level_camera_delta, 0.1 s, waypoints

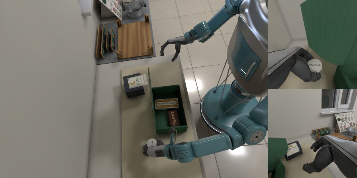R 61 818 676, -47 71 -53, -76 -2 65, 58, tips 15 10 124, 21 83 125, 4 83 125. L -59 944 216, -18 84 51, 92 -4 38, 44, tips 15 -17 124, 21 -77 125, 4 -76 125. Base. Camera 1001, -14 85 50, 99 16 0

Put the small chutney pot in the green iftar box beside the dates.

R500500500500499500501t500500500i500500500m500500500 L519478492500492500486t501492499i500506499m500504499 B500500500
